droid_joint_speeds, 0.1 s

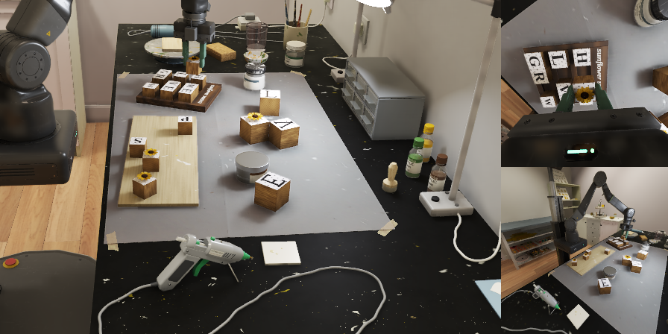R joints -43 44 80 0 56 154, 496 311 112, 0 -1 -100, 93 -36 0, 37. Torso joints 416. Base. Camera 371 -1443 764, 15 86 -49, 99 -15 5

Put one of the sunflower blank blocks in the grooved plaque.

[-0.02, 0.05, 0.03, 0.01, -0.13, 0.06, 0.75, 0.000, 0.000, 0.000, 0.00]
